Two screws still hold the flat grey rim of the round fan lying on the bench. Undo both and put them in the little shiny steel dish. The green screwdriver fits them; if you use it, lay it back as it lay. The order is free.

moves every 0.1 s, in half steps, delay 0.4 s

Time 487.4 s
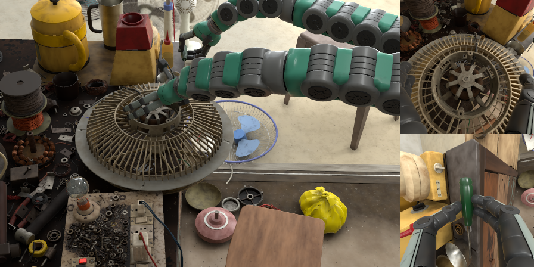C542 R493788658441578521580560501015t500483645i512515646m488517647e589725613 L475752552448567553571500570126t500593634i512408635m488408635e566684492

R499512496
R500508498
hold
R500504500
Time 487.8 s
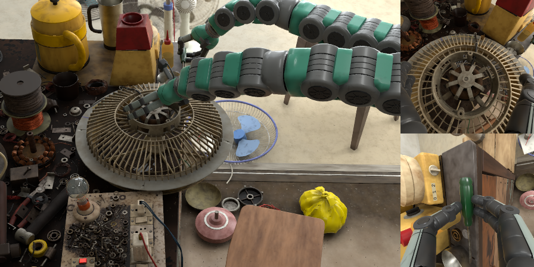C542 R493791659442578523580559501015t500483645i512515646m488517647e588729612 L475752552448567553571500570126t500593634i512408635m488408635e566684492

hold
hold
Rt500511496i500493498m500489496
Rt500504499i500498500m500496499
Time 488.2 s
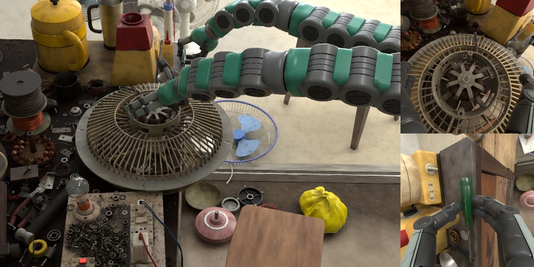C542 R492792658442578523580559501015t500483645i512515646m488517647e588730612 L475752552448567553571500570126t500593634i512408635m488408635e566684492

R498500500t500499500i500501500m500501500
Rt500499500i500501500
Rt500499500i500502500m500502500
Rt500499499i500503500m500503500
Rt500497499i500504500m500504500
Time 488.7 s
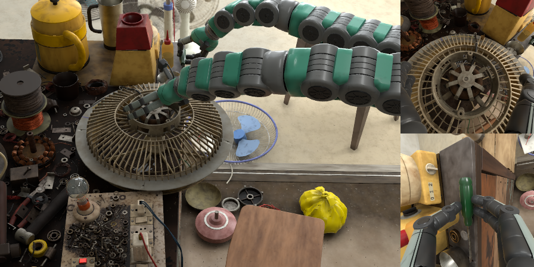C542 R493792658442578523580559501017t500482646i512515646m488517647e588730612 L475752552448567553571500570126t500593634i512408635m488408635e566684492

hold
R500498500
Ri500502500
Rt500500501i500502500
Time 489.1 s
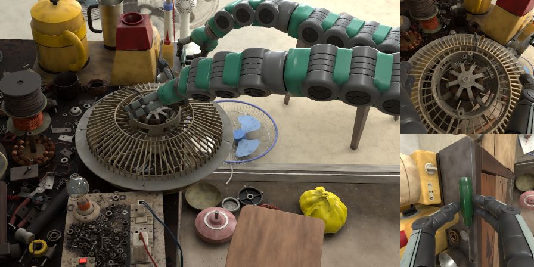C542 R492792658442578523581559501022t500480645i512517646m488520647e588732612 L475752552448567553571500570126t500593634i512408635m488408635e566684492

R500502498
R498500498
hold
hold
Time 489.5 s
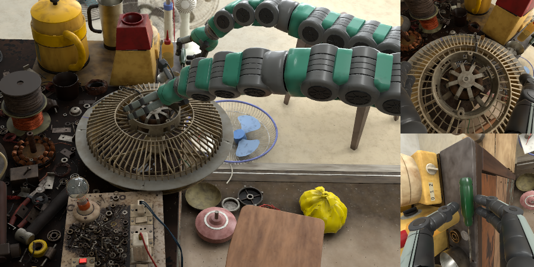C542 R492791659442578523580560501027t500477645i512520646m488522647e588731612 L475751552448567553571500570126t500593634i512408635m488408635e566684492

hold
hold
Rt500499500
R498496502
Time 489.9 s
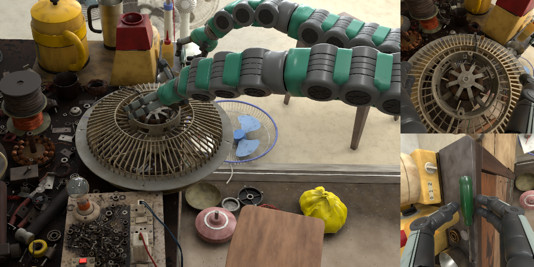C542 R492792658442578523581559501027t500477646i512521646m488522647e588732612 L475751552448567553571500570126t500593634i512408635m488408635e566684492

hold
hold
hold
R500502500
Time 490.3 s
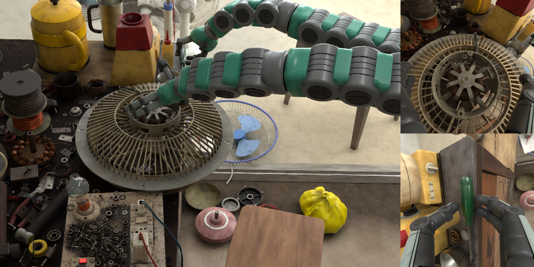C542 R492791658442578523580559501028t500477646i512521646m488522647e588733612 L475751552448567553571500570126t500593634i512408635m488408635e566684492

Re500490500
Re501482504
Re503480507
Re506486511
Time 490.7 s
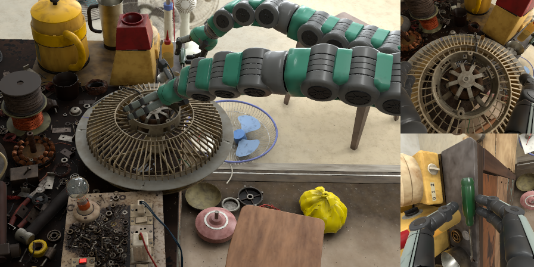C542 R492791659442578523580559501028t500477646i512521646m488522647e588734612 L475751552448567553571500570126t500593634i512408635m488408635e566684492

Re507494513
R500498498498498502500
R505494503495496507500
R507490503490492512500
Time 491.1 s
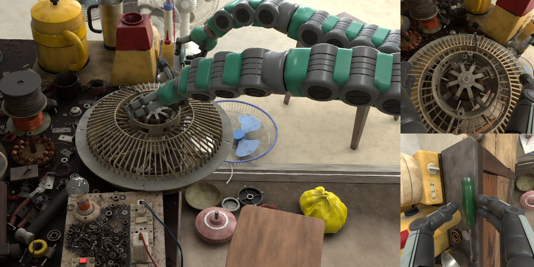C542 R492791659442578523580559501028t500477646i512521646m488522647e588733613 L475751552448567553571500570126t500593634i512408635m488408635e566684492

R511496506483488515500
R511492506479486518500 L500500500
R509492506479486518500
R505490505483488517500
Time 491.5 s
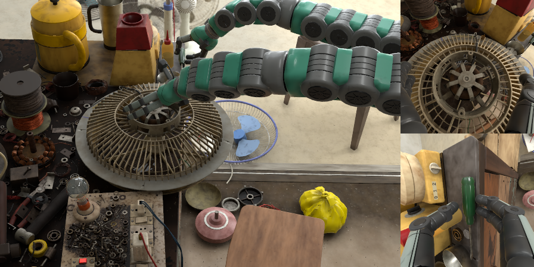C542 R492791659438576519578563501028t500477646i512521646m488522647e591727617 L475752552448567553571500570126t500593634i512408635m488408635e566684492

R499494504490492510500 L500500500
R494500499
R489502498498498502500
R490500500e491522496
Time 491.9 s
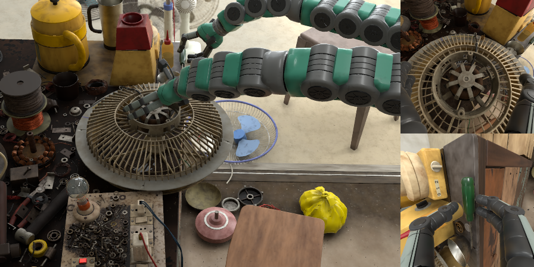C542 R494789659428570504570572499028t500477646i512521646m488522647e600730628 L475752552448567553571500570126t500593634i512408635m488408635e566684492

R490502502e489524494
R490500500e488524490
R492502500e485516486 L500500500
R496504499e487506484
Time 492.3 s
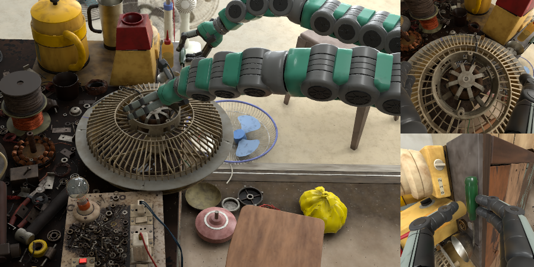C542 R492789659427568501568573499028t500477646i512521646m488522647e599735629 L475751552448567553571500570126t500593634i512408635m488408635e566684492

Re492504487
R498500498502500500500
hold
R500500500 L500500500
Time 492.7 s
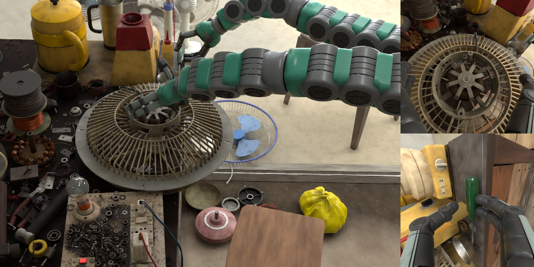C542 R491789659427568501568573499028t500477646i512521646m488522647e596738626 L475751552448567553571500570126t500593634i512408635m488408635e566684492

hold
L500500500
R500502500
hold
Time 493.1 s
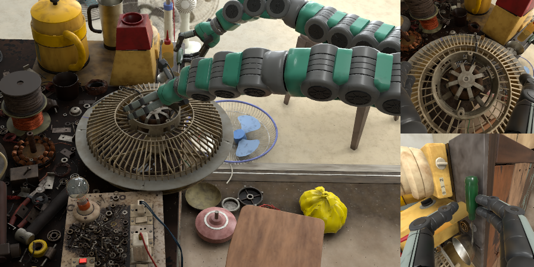C542 R490789659427568502568573499028t500477646i512522646m488522647e596737626 L475752552448567553571500570126t500593634i512408635m488408635e566684492

hold
R502496502
R507492503498500500500t500496500i500504501m500503500
R516488501t500491500i500510501m500509500
